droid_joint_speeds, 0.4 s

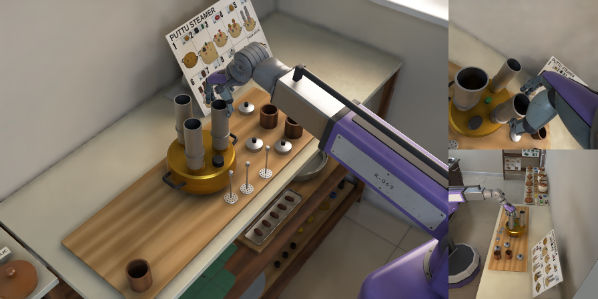R joints -16 99 131 -4 -63 7, 735 202 256, -1 0 -100, 98 18 -1, 61, tips 15 9 122, 24 86 123, 6 85 123, -9 31 75, -18 32 66. Torso joints 700. Base. Camera -201 689 1148, 62 -33 -71, -48 -88 -1

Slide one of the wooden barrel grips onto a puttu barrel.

[0.00, 0.09, 0.010, 0.00, -0.09, -0.01, 0.34, 0.000, 0.000, 0.000, 0.000, 0.000, 0.000, 0.000, 0.000, 0.000, 0.000, 0.000, 0.003, 0.000, 0.001, 0.012, 0.000, 0.000, 0.000, 0.000]
